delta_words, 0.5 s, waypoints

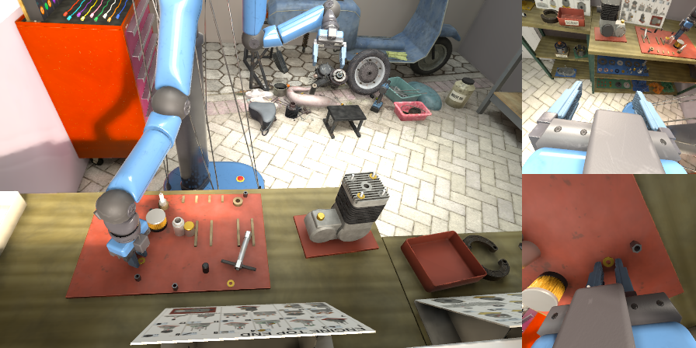R -267 782 409, 0 100 0, -36 0 -93, 24. L 300 545 1114, -3 54 -84, -100 0 4, 94. Base. Camera 803, 6 72 69, 100 -8 0

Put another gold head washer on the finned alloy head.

R down 1 close 24 L right 0 B500500500
